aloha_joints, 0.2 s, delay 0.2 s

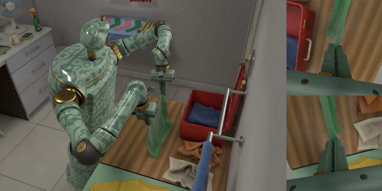R joints 100 48 -61 120 -124 122 -58, 462 -163 229, 13 23 -96, 99 -3 12, 3. L joints 128 30 -95 111 -101 94 -39, 469 59 231, 12 -18 -98, -99 1 -12, 3. Torso joints 212. Base. Camera 752 -948 1026, -29 74 -61, 94 34 -4
[2.239, 0.532, -1.650, 1.940, -1.762, 1.641, -0.682, 0.03, 1.748, 0.830, -1.063, 2.096, -2.170, 2.137, -1.016, 0.03, 0.212, 0.000, 0.000, 0.000]

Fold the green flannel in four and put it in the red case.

[2.181, 0.554, -1.641, 2.033, -1.735, 1.626, -0.605, 0.01, 1.662, 0.864, -1.042, 2.196, -2.122, 2.124, -0.933, 0.02, 0.212, 0.000, 0.000, 0.000]
